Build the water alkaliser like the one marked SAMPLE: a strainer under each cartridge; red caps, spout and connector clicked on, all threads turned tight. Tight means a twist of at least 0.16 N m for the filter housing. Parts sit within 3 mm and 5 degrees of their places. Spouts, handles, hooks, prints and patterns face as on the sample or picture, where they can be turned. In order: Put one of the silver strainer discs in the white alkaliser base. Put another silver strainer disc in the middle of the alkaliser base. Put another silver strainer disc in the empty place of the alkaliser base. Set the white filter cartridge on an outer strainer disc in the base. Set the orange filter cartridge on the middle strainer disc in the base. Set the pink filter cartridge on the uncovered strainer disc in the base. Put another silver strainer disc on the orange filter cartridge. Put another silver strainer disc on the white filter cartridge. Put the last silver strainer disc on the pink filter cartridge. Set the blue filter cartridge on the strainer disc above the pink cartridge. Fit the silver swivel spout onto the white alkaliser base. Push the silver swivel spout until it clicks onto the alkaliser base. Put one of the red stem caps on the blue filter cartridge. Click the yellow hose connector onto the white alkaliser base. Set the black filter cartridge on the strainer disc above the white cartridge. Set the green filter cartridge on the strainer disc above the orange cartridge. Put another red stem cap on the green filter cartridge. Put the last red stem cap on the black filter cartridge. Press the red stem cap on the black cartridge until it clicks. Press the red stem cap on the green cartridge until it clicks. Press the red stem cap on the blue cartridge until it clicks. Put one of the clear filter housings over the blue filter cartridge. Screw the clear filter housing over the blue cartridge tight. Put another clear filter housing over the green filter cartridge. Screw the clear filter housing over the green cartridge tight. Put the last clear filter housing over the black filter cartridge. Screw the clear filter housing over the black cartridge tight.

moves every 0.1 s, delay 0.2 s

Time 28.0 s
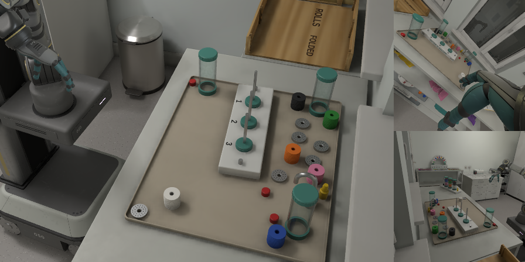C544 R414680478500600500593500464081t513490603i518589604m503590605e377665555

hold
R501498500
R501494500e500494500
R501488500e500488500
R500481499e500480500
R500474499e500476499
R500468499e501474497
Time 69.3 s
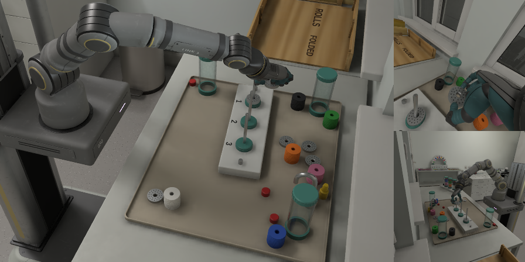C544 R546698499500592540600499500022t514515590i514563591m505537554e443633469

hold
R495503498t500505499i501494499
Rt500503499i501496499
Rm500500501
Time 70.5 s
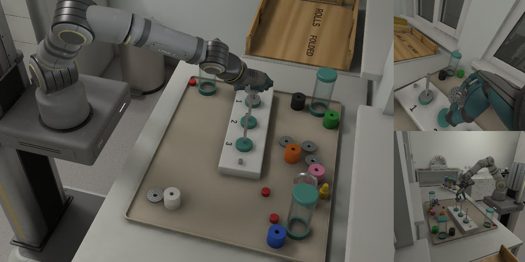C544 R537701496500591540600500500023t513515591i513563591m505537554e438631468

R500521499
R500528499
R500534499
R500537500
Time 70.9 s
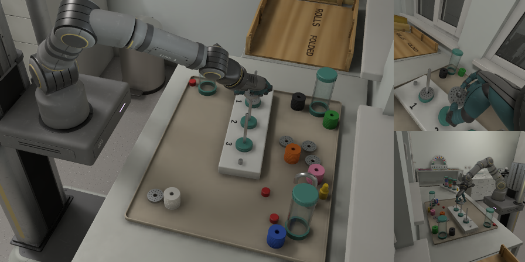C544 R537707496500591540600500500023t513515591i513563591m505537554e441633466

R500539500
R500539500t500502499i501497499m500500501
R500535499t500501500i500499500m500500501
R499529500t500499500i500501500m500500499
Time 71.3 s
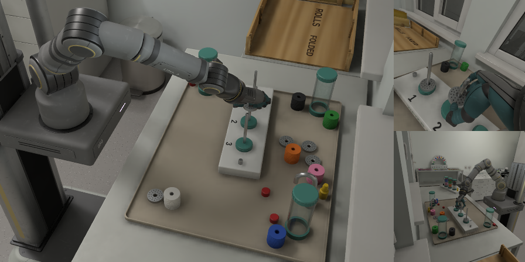C544 R537717496500591541600500500023t513515591i513563591m505537554e444637464

R499518499t500498500m500500499
R499509500t500498500i500502500
Rt499497500i500502500
Rt498495501i499505500m500500502
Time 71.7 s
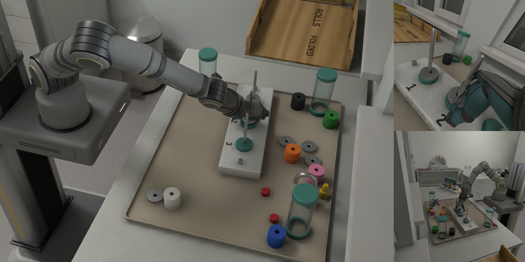C544 R537728496500591541600500500024t513514591i513565592m505537554e448642461

Rt498496500m500499505
Rt500498500m500500505
R500498499m500500505
R500489499t501500500m500500504
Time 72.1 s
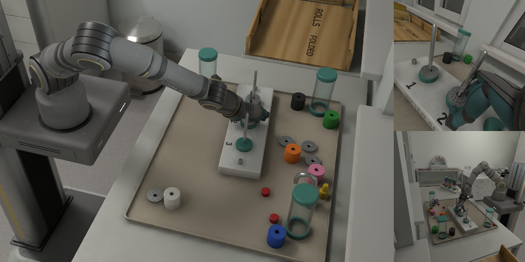C544 R537728496500591540600500500031t512510591i513568592m505537555e448642461

R500477499m500500504
R500460500
R500446500
R500436500
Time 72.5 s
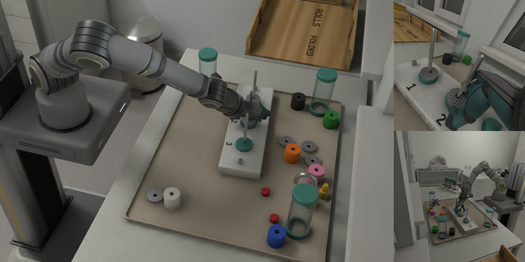C544 R537726496500591540600500500031t513509591i513570592m505537561e447641461

R501434500
R502443499
R506458498501498500500
R518479491501495500500
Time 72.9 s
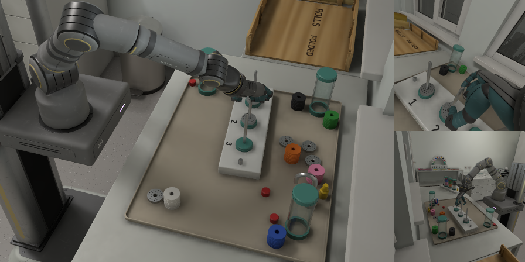C544 R537704496500592540600500499032t513509591i513570592m505537562e439631468

R531499485501491500500
R543520480500486500500
R548537478500484500500
R547550479500484500500
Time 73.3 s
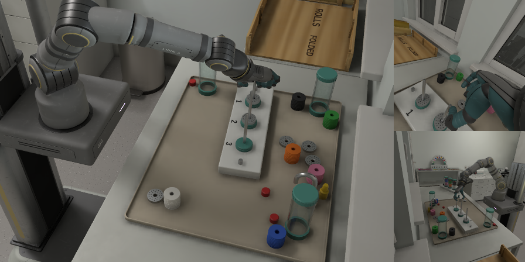C544 R542697495498591541600500504032t513509591i513570592m505537562e441634467

R542558481500487500500
R533563484500491499500
R524564488499496499500
R515557492
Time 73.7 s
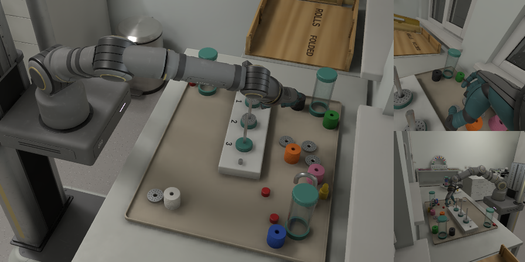C544 R559713487490591540597501523032t513509591i513570592m505537562e463661464

R509545495
R504527498
hold
hold
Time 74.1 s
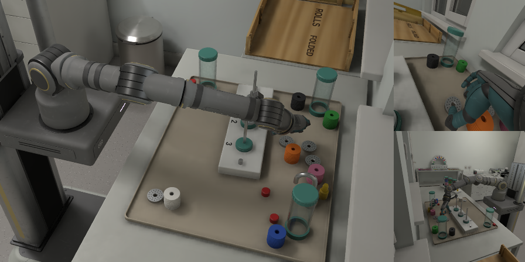C544 R564730485489591539597500526032t513509591i513570592m505537562e467673466

hold
hold
R499505500
R499512500t500502500i500497500
R499517500t501505500i501495500
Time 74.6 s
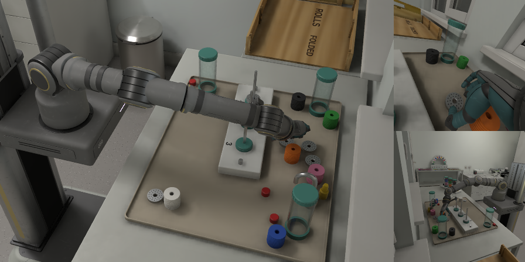C544 R564733485490592539597500525032t513509591i513570592m505537562e468675466

R500517500
R499512500i501495500
Rt500504500i500495500
Rt499499500i500495500
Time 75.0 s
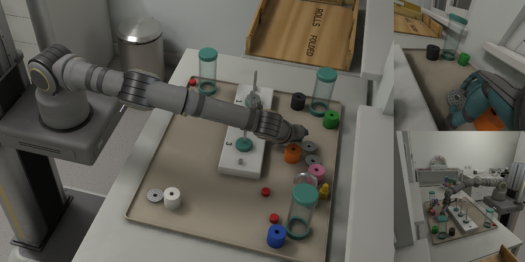C544 R564738485490591539597500525025t513513591i513565592m505537562e468678466

Rt499500499i500498499
Rt500503499i501496498m500500498
Rt500508498i501494497m500500497
R500495500
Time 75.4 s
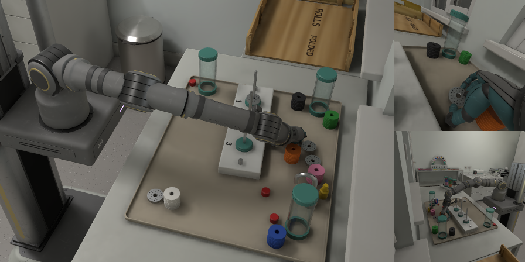C544 R564739485490592539597500525024t513513591i513563592m505537562e468678466

R500486500t500507499i501494499m500500497
R499472499500499500500t500504500i500496500m500500497
R497458498t500503500i500497500
R493446497501498500500m500500497
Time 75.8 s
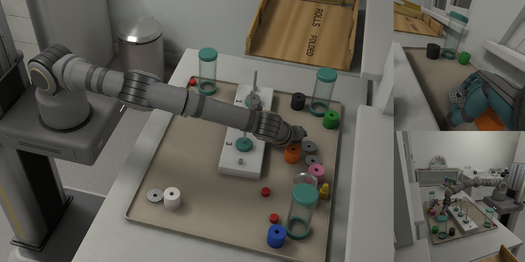C544 R564737485490592539597500525022t513515590i514562591m505537559e468677466

R489439496501497500500i501496499
R481437494m500500498
R474438492500497500500
R465443489500497500500e466456482
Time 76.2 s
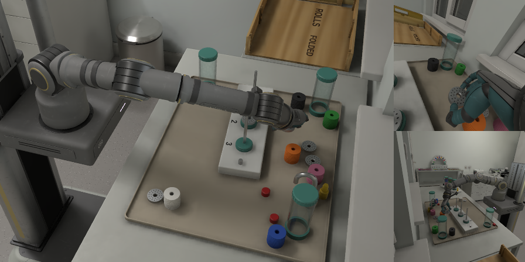C544 R561720484489591539596500527023t513515591i514563592m505537556e466668465

R457450485500496500500t501504499i501495498m500500499
R450461483500496501500t501505499i501494498m500501498
R446473482t501506499i501493498
R451488484500497501500t500507498
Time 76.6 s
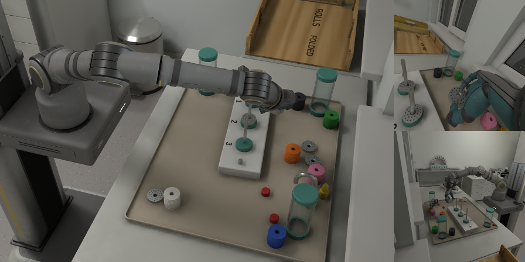C544 R548700479488592538595499531023t514515591i514562591m505537554e452650458

R461501487t501508498i501492498
R475507492
Rt500506499i500493498
Rt500503499i500496499
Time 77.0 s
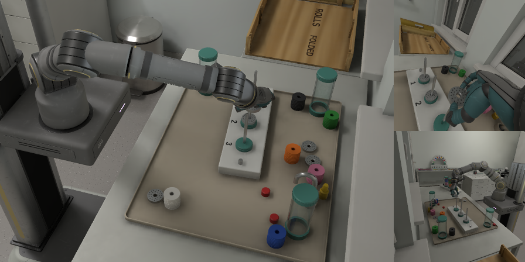C544 R535698475487592538594500533023t514515591i514562591m505538553e442643454

hold
Rm500499501
hold
R500501499
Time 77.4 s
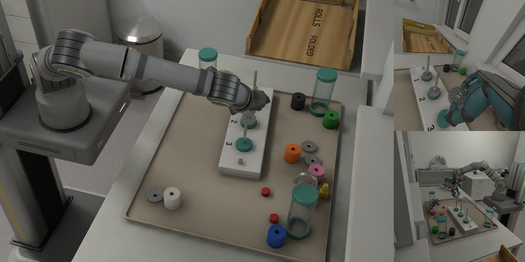C544 R533699474486591538594500533022t514515591i514563591m505537554e439642453

R499503499
R499506499
R499509500
R499510500
R500512500
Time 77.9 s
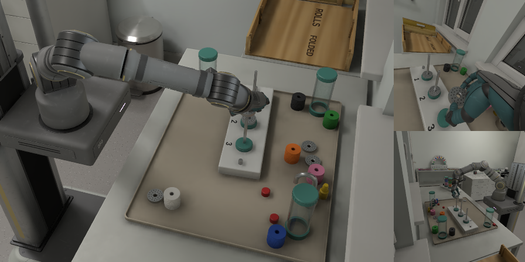C544 R533700474486591538594500534022t514515591i514563591m505537554e439642453

R500514500
R500521500
R500528500
R500535500
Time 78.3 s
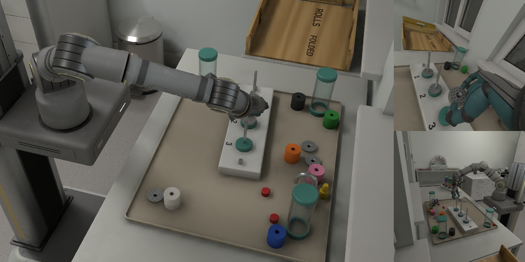C544 R533704474486591538594500533022t514515591i514563591m505537554e440644452

R500538500
R500539499
R500539499t500502499i500497499
R500535499t500501500i500499500
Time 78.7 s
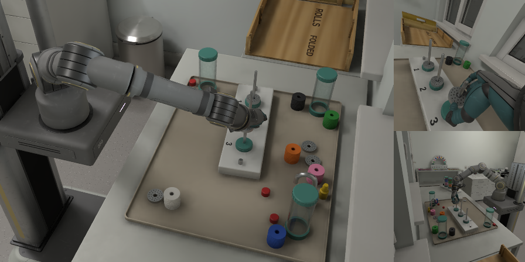C544 R533717474486591538594500534022t514515591i514563591m505537554e442649449

R500529500t500499500i500501500
R499519500t500498500i500501500
Rt499498500i500502500
Rt499497500i500502500
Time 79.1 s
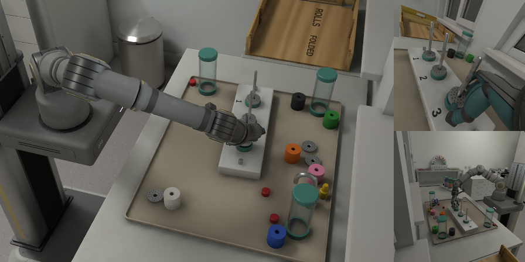C544 R533728474486591538594500533024t514514591i513564592m505537554e444654447

R500500500t498495501i499505500m500500501
Rt499496500m500499504
Rt500498500m500499506
R501498498m500500506
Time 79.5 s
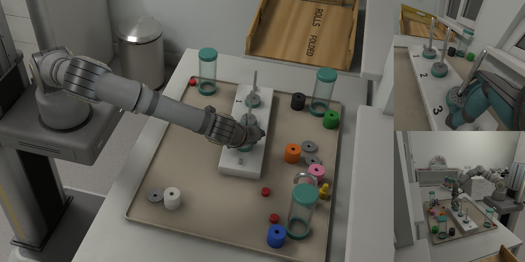C544 R532729474486591538594500533029t512510591i513568592m505537554e444654447

R503493492m500500504
R505487483m500501503
R508482475
R509479471m500500501
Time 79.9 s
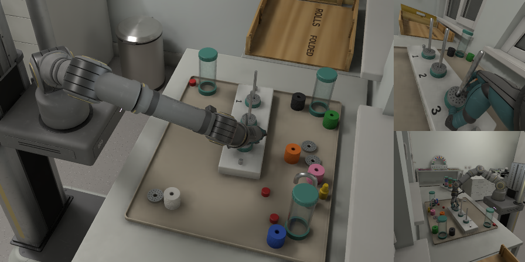C544 R533728473486591538594500534031t513509591i513570592m505536561e444654447

R507484478
R504490487
hold
hold
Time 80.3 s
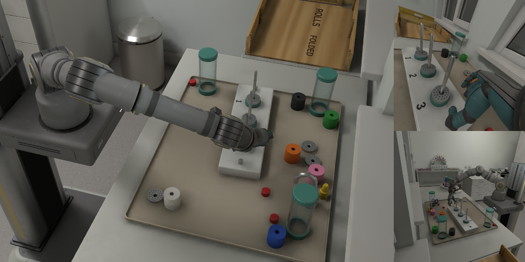C544 R536722465486591538594500533031t513509591i513570592m505536562e445655447

R500500500
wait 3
R500500500
hold
hold
R500500500t500500501i500501501m500500501
Rt501497506i501505507m500501510
Rt502490511i502512512m499511528
Rt500484511i505516511m499537540
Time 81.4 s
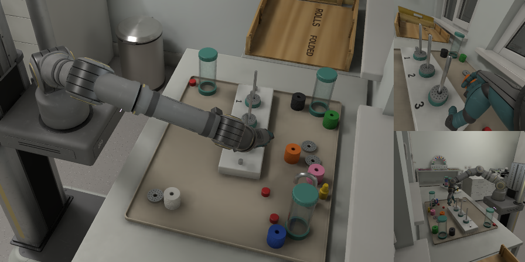C544 R536721465486591538594500533031t513509591i513570592m505536562e445655448

Rt501484507i506513506m500549533
Rt499490503m501542517
Ri503502500m501525502
Rt499498499m501510499
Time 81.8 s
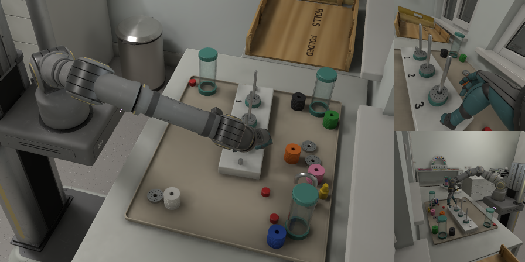C544 R536721465486591538594500533068t514495603i517587604m504564603e445655448

Ri501500500
R498498497t500506501i501495501m500494500
R494496490500499500500t500512501i500489501m500487500
R484494482500497500500t500517501i500488500
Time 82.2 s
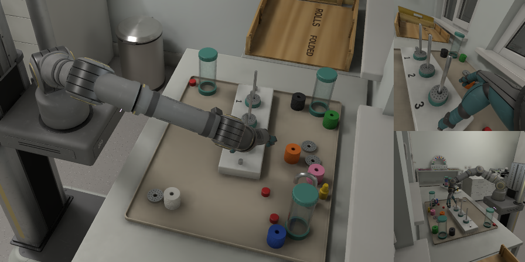C544 R536721465486591538594500533081t513490603i520589604m505589605e445655448

R472493473499495499500t500514500i500492499m500488500
R460494468499492499500t500505500i500492499m500495500
R451495465498491499500t500504500i500495500m500495500
R447497465498490499500i500494500m500496500e464496485
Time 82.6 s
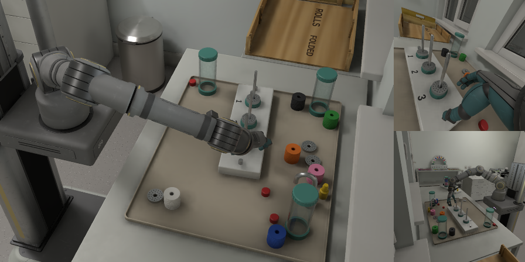C544 R532720460485592538593500536058t513505604i520576605m505576605e442655446

R444499465498490500500t500506500i501500500m500498500
R443500465499492500500t500502500i500498500m500498500
R443502465t500504500i500498500m500498500
R444504466t500499500i500498500m500499500
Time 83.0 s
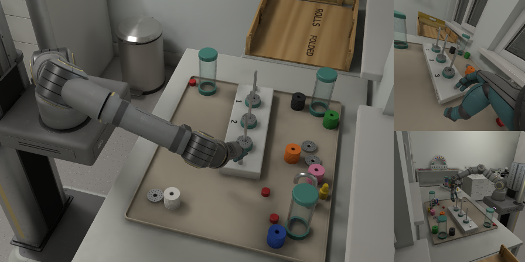C544 R513719446483593533589500546048t513510604i520571605m505570605e428652440

R446506468
R453509473
R463511479
R476511487
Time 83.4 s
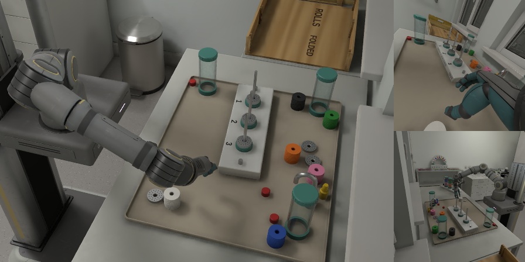C544 R495720435482593533587500549046t513510604i520569605m505569605e416651438

R488507493
hold
hold
R500500500
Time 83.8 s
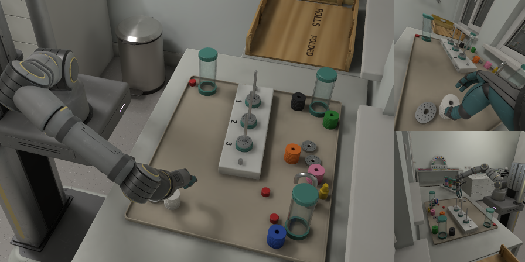C544 R487723431482593533587500549047t513510604i520569605m505569605e413652438

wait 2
Re508492505
Re516485510
Re523479515
Re526480517
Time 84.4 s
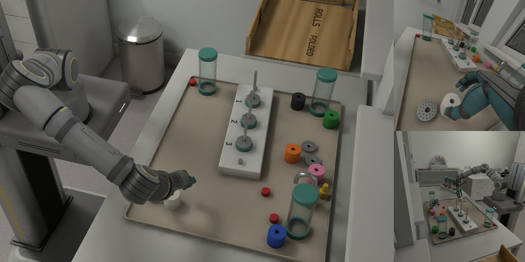C544 R487724430481593533587500549047t513510604i520569605m505569605e414650439

Re527482518
Re527484518
Re528487518
Re528489518
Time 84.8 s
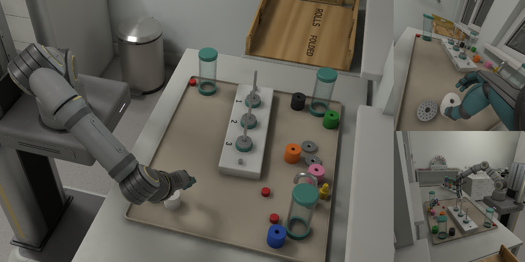C544 R487724431481593533587500549047t513510604i520569605m505569605e421645443

Re523493515
hold
hold
hold
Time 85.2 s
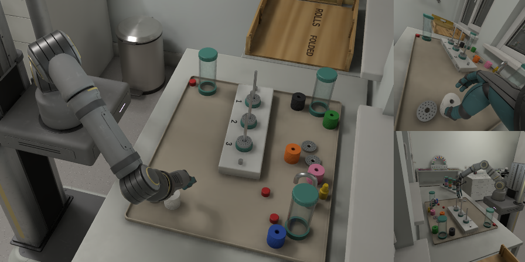C544 R487724430482593533587500549047t513510604i520569605m505569605e430641450

hold
R500507500
R499514500t500503500i500497500m500497500
R499520500t500505500i500495500m500495500
R499520500i500495500
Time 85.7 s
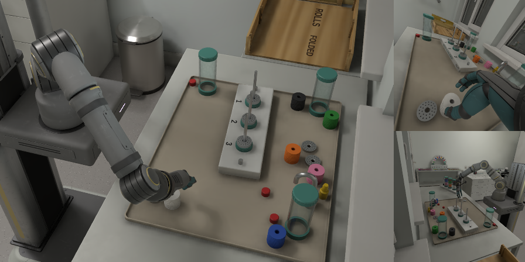C544 R487724430482593533587500549047t513510604i520569605m505569605e431641450

R500514500t500504500i500495500m500495500
Rt500504500i500495500m500495500
Rt500504500i500498500m500495500
Rt500502500m500499500
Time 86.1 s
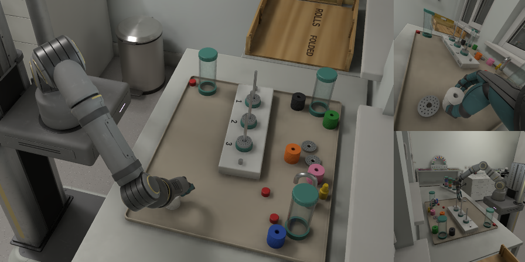C544 R487730430481593533587500549038t513514604i520564605m505564605e431643448

Rt500509499i499496500m500497499
Rt501515497i499493499m500494498
R501496501t501516496i499492498m500493497
R503489504t501517496i499490498m500491498
R509479513
R517472525m500491498
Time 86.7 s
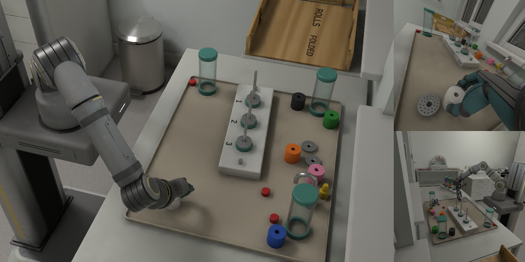C544 R487730430482593533587500549033t513516604i520562605m505562605e432644448

R525468538
R531466547500499500500
R535466552
R537466554
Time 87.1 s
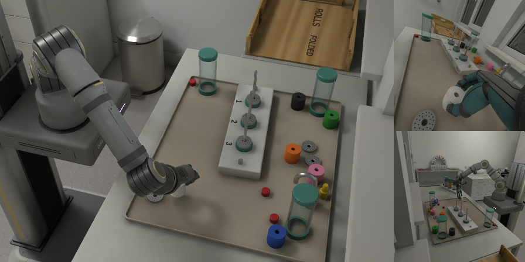C544 R492721439482593533587500549033t513516604i520562605m505562605e432636455

R537468555
R537468556
R537470556
R538470556
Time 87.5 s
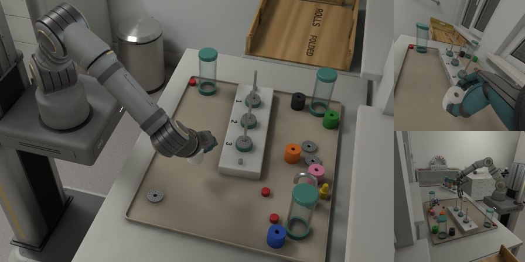C544 R502712454481593532587500550033t513516604i520562605m505562605e433632462

R538471556
R539472556
R538473557
R539474557
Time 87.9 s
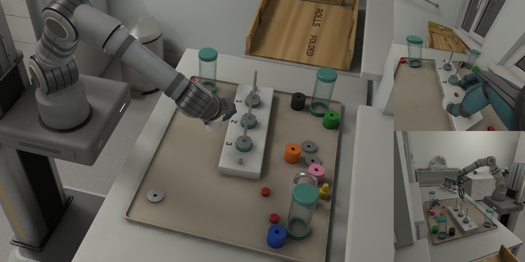C544 R516701475481593532587500550033t513516604i520562605m505562605e436629471

R539476558
R539478558
R539481558
R538485556
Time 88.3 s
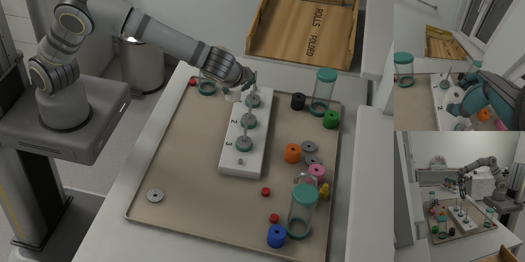C544 R527693492481593532587501550033t513516604i520562605m505562605e440629475

R533493549
R525503537
R515509523
R508507511
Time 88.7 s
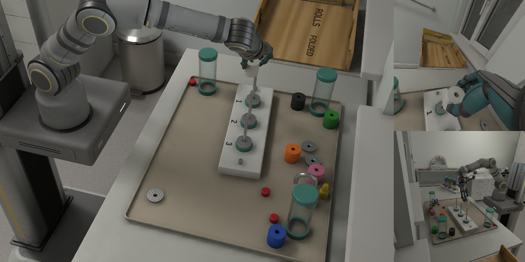C544 R539688511481593532587501550033t513516604i520562605m505562605e449633481

hold
hold
hold
R499500499
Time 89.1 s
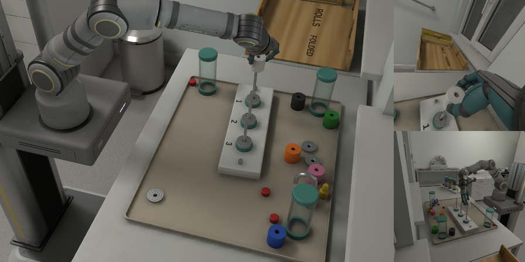C544 R543691517481593532587500550033t513516604i520562605m505562605e453636482

hold
R499501499
R498504499
R498508499
R498510499
R499513499
